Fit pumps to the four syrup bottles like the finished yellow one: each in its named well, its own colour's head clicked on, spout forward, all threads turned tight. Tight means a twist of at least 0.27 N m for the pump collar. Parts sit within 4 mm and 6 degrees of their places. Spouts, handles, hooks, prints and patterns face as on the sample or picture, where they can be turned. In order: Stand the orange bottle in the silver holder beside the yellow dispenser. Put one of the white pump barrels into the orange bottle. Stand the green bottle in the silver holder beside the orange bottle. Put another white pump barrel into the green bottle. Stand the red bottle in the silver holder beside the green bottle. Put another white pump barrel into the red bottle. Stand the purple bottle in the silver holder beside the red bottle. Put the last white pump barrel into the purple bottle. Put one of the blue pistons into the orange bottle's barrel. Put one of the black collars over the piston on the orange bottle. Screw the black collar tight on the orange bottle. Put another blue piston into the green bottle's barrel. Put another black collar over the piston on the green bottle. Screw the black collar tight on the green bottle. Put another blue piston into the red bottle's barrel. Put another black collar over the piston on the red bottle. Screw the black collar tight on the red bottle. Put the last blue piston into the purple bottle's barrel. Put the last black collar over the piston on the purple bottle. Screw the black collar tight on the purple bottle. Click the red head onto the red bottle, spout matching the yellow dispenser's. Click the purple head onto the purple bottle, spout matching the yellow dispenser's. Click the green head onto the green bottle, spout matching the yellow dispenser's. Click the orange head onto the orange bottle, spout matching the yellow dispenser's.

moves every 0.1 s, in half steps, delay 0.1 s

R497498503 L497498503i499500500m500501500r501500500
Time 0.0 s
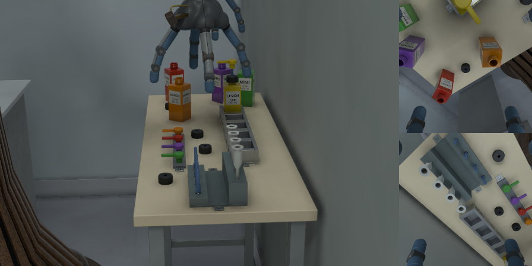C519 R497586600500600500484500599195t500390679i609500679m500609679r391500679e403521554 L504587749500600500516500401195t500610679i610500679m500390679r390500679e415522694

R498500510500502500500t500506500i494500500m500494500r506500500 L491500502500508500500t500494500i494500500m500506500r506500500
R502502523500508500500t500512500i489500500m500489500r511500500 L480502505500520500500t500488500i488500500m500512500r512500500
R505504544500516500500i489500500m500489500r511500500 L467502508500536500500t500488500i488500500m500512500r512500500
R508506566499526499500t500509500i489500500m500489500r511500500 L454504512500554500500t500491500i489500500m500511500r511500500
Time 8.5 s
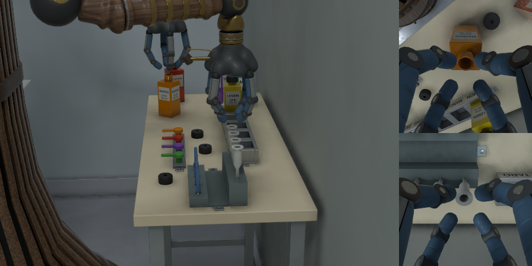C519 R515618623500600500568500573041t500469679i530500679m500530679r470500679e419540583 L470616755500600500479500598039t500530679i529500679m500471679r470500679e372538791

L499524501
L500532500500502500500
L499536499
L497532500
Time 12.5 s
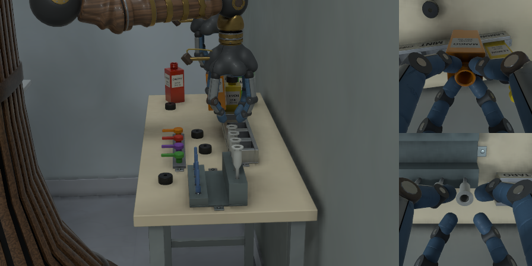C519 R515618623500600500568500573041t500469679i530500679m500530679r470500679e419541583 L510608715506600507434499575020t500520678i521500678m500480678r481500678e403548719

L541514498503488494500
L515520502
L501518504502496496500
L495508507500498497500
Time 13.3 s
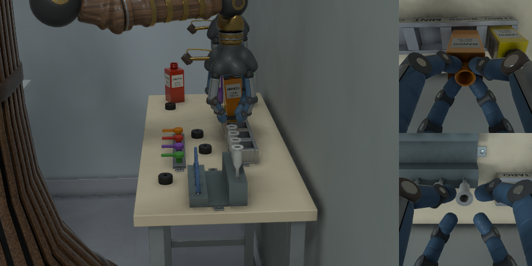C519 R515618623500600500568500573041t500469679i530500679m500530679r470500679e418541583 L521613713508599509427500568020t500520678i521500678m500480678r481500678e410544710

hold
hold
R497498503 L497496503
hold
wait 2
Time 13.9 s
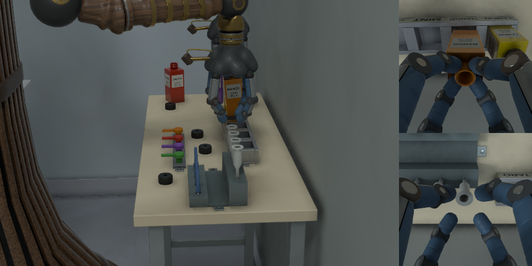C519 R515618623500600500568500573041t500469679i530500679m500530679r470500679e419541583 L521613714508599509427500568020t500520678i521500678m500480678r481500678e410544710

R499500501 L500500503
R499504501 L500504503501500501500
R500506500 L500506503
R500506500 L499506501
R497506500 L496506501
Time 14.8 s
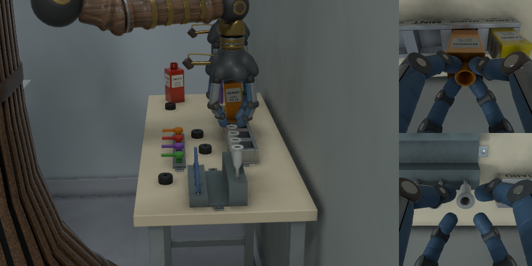C519 R516621622500600500568500573041t500469679i530500679m500530679r470500679e419541584 L520616713508599509427499568020t500520678i521500678m500480678r481500678e410544710

R499508501 L503502506496500504500
R499508501 L502502509494500505500
R497508500 L502500509493500504500
R496508501e507496496 L504500510494500503500
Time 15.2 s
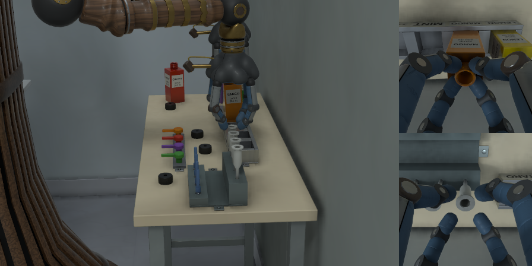C519 R516623622500600500568500573041t500469679i530500679m500530679r470500679e419541584 L521617713504600506427499568020t500520678i521500678m500480678r481500678e413543709

R496506501 L502502509497500503500
R499506501 L503502506497500503500
R499508501 L503504506497500503500
R496508501 L503504506
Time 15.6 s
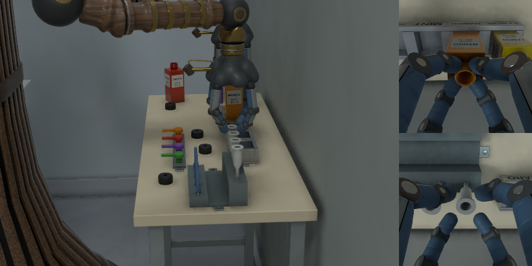C519 R516625622500600500568500573041t500469679i530500679m500530679r470500679e420540584 L522618715502600503427499568020t500520678i521500678m500480678r481500678e416542708

R496508501 L501504507499500501500t501470480i458501468r539502471
R497506503 L501506507497500503500
R499504501 L500506506
L501506504497500500500
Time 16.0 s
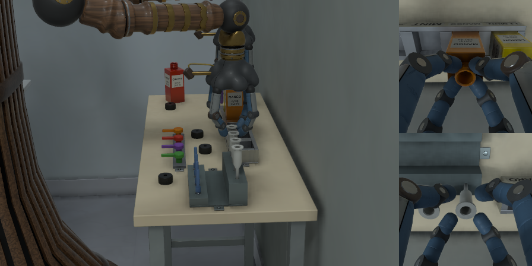C519 R516627622500600500568500573041t500469679i530500679m500530679r470500679e420541584 L523620716500600501427499568020t500520678i520500678m500480678r481500678e419541708

L500506503
L498504504499500501500
L497504503
L499506501
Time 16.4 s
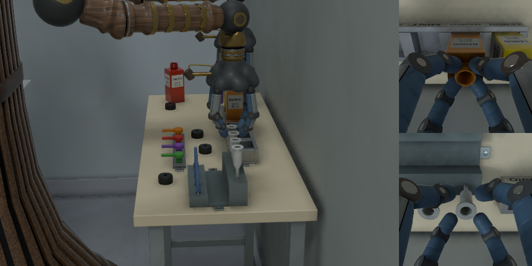C519 R516628622500600500568500573041t500469679i530500679m500530679r470500679e420541584 L524623716499600500427499568020t500520678i520500678m500480678r481500678e420540708

L499508501
L497506503
L497504503
hold
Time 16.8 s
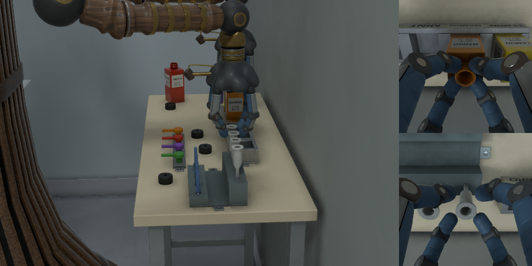C519 R516628622500600500568500573041t500469679i530500679m500530679r470500679e420541584 L524625716499600500427499568020t500520678i520500678m500480678r481500678e421540708

hold
R497498503499498499500t500502500i497500500m500497500r503500500 Lt501477486i467501478m500533478r531501480
R496498504t500504500i495500500m500495500r505500500 Lt500492496i488500494m500512494r511500495
Rt500504500i495500500m500495500r505500500 Lt500501500i501500500m500499500r499500500
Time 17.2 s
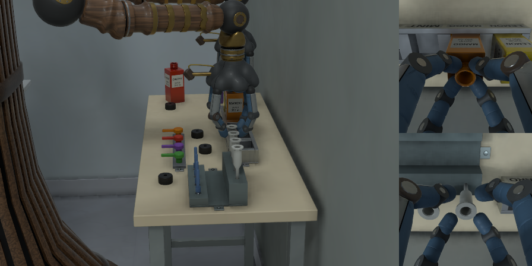C519 R516628622500600500568500574041t500470679i530500679m500530679r470500679e420541584 L524625716499600500427499568020t500520678i521500678m500480678r480500678e421540709

R496498501t500504500i495500500m500495500r505500500 L496494501t500501500i501500500
Rt500504500i495500500m500494500r506500500 Lt500501499i501500499m500499499r499500499
Rt500504500i495500500 L499494501t500501499i501500499m500499499r499500499
Rt500504501i494500500m500494500r506500500 Lt500505499i505500499m500494499r495500499
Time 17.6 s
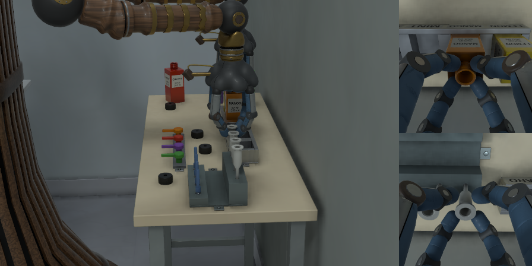C519 R516628622500600500567500574030t500475679i524500679m500524679r476500679e419541584 L523625716499600500427499568025t500523679i523500679m500478679r478500679e421540709

Rt500504501i494500500m500494500r506500500 Lt500508500i508500500m500492500r492500500
Rt500505500i494500500m500494500r506500500 Li506500500
Rt500506499i494500499m500494499r506500499 Lt500503501m500496501r496500501
Rt500506499i499500499m500498499r502500499
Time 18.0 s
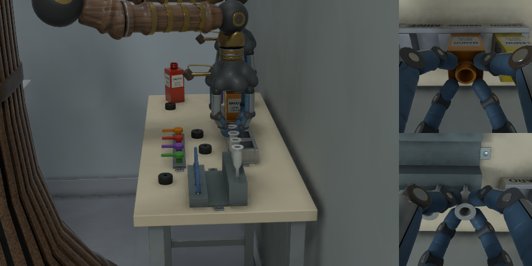C519 R516628622500600500567500574019t500480679i518500680m500518680r482500680e419541584 L524624716499600500427499568039t500530679i529500678m500471678r472500678e421540708

Rt500503498i494500497m500494497r506500497 Lt500499500
Rt500506496i489500494m500488494r512500494
Rt500509494i483500491m500483490r517500491
Rt500510494m500483490r517500490
Rm500484491r516500491
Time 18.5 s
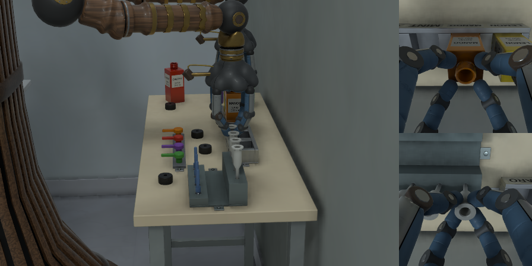C519 R516628622501600500567500574014t500482678i517500679m500516679r484500679e419541584 L524624716499600500427499568040t500530679i530500678m500470679r470500679e421540708

R497496503 L497496503
R497484503 L497486503e506494489
R497468500 L497472503
R497446500 L497450500
R497430503 L497432503500502500500
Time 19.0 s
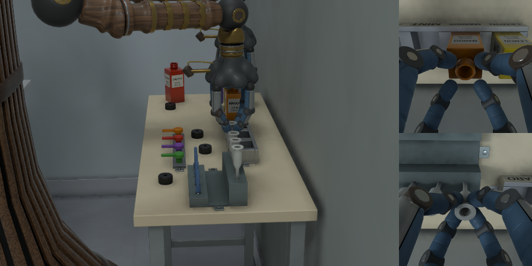C519 R516623622501600500567500574014t500482678i517500679m500516679r484500679e419541583 L524620716499600500427499568040t500530679i530500678m500470679r470500679e420540707

R498424507 L498420513
R498430515e520488487 L501420528500504500500
R499444544e531488499 L509440554500504500500
R503458572e543490515 L514464579500504500500
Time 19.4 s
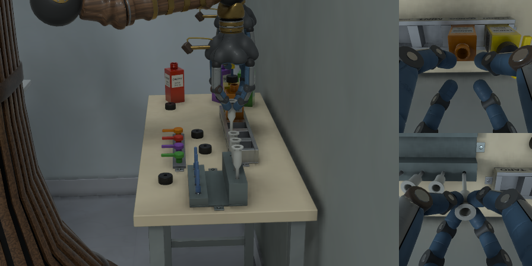C519 R516609624501600500567500574014t500483678i517500679m500516679r484500679e420540582 L524605719500600500428500570040t500530679i530500678m500470679r470500679e420540707

R507466594e551492527 L518486597499504501500
R506470602e555490534 L517500603500506500500
R503474605e555488537 L517504603500506500500
R502474603e556484538 L516504601501506499500
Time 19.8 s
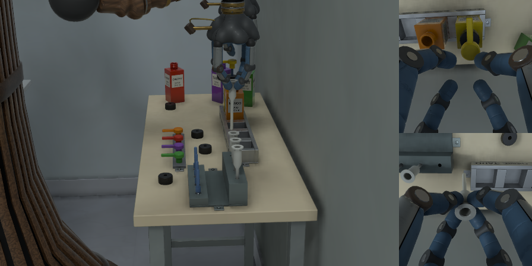C519 R518601642500600499567500574014t500483678i517500679m500516679r484500679e429538587 L528601738499600500431500572040t500530679i530500678m500470679r470500679e428538711

R503472602e559482541 L516504601501506499500
R505472601501502499500e560480546 L518502600501504499500
R505476601e560478548 L518504600501504499500
R506474602e560474551 L518508597501506499500
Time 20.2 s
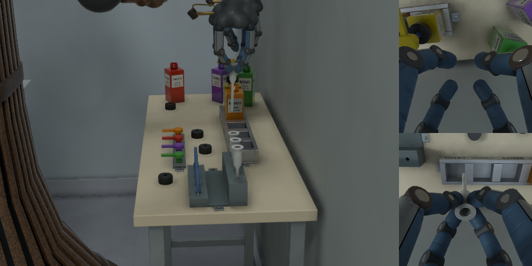C519 R519596665500600499568501573014t500483678i517500679m500516679r484500679e442534596 L533602760499600499434500575040t500530679i530500678m500470679r470500679e438535718

R505474604e558472555 L515520589
R503474602e555470561 L512530573501504499500
R505474601e553466565 L506542546
R503474599e550464568 L500546518502502496500
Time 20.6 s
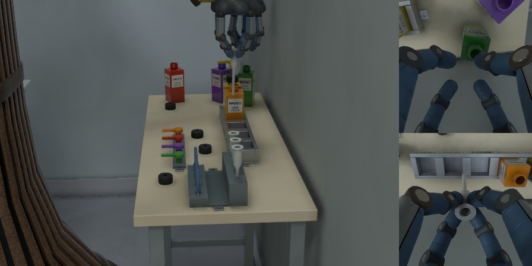C519 R521591687500600499568501573014t500483678i517500679m500516679r484500679e454529608 L537607779499600499437500578040t500530679i530500678m500470679r470500679e447531727

R502476595t500508496i483501491r516501491e545464570 L497538503
R503482589e539464570 L496526498
R505494574 L497512497
R503506554
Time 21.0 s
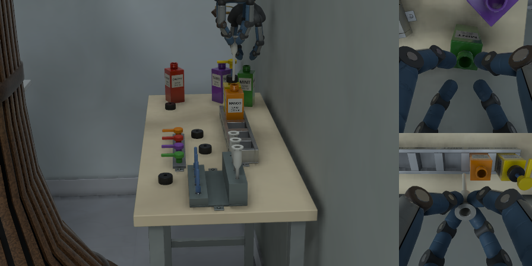C519 R523586709500600499568501573014t500482678i517500679m500516679r484500679e464521623 L538616782500600499438501578040t500530679i530500678m500470679r470500679e448530730

R500516527
R500518506
R499512496
hold
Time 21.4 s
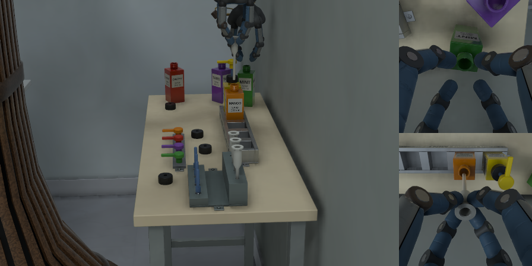C519 R523589717500600499568501573014t500482678i517500679m500516679r484500679e466519630 L538616782500600500438500578040t500530679i530500678m500470679r470500679e447531730

hold
hold
hold
hold
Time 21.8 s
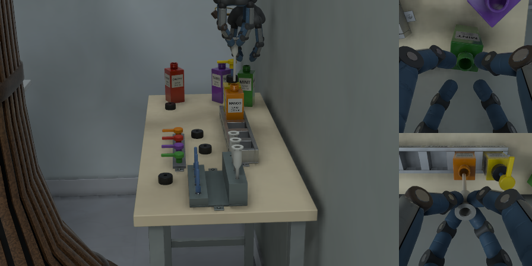C519 R524590717501600499568500573014t500482678i517500679m500516679r484500679e466519630 L538616782500600500438500578040t500530679i530500678m500470679r470500679e447531730

L497496494
R497496494
L497496494
hold
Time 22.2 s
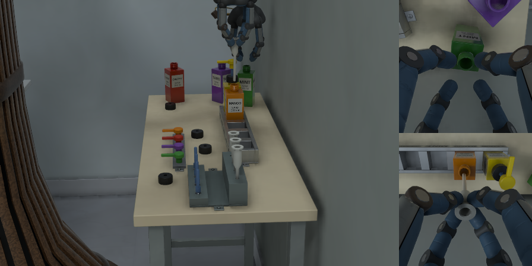C519 R524589717501600499568500573014t500482678i517500679m500516679r484500679e466519630 L538616782500600500438500578040t500530679i530500678m500470679r470500679e447531730

hold
hold
R497512497503500500500 L497506500
R497526494506500500500 L499516501501500501500
R497544494 L500522500
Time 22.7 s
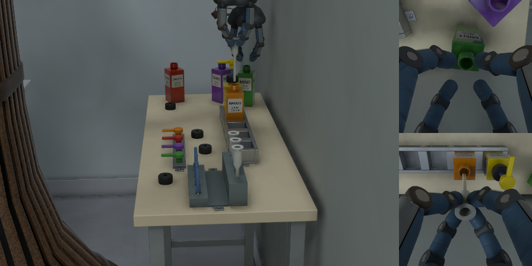C519 R524592717500600501568499573014t500482678i517500679m500516679r484500679e464520629 L538617782500600500438500578040t500530679i530500678m500470679r470500679e448530731

R497560497 L499522499
R496566498 L496524498
R497564497 L497524500500500500500
R497556497 L496520498
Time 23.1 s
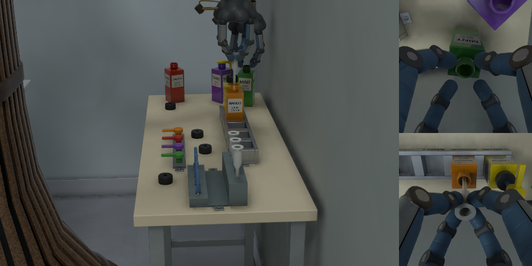C519 R524603716500600502568499573014t500482678i517500679m500516679r484500679e462522631 L538622782500600500438500578040t500530679i530500678m500470679r470500679e448530732

R496548498 L497514497
R497542497i483502490e503496516
R497540497e506494516
R497530497
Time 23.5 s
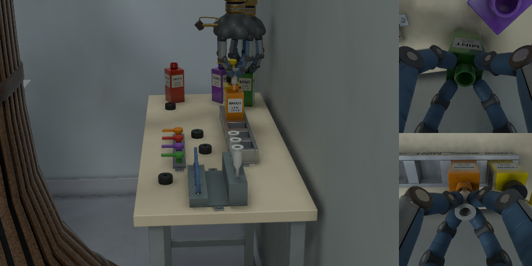C519 R523615717500600501568499573014t500482678i517500679m500516679r484500679e461523634 L538626782499600500438500578040t500530679i530500678m500470679r470500679e449530733

R497520497 L499498499
R499510499
hold
hold
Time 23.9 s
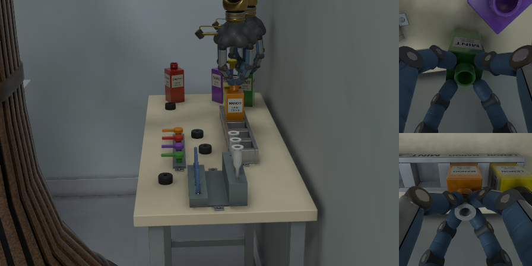C519 R524620716500600502568499573014t500482678i517500679m500516679r484500679e461522635 L538626782499600500438500578040t500530679i530500678m500470679r470500679e449530733

hold
R497498494t500506497i487501493m500488493r512501493
Rt500502499i496500498m500496498r504500498
R497498494t500499500i501500500m500501500r499500500
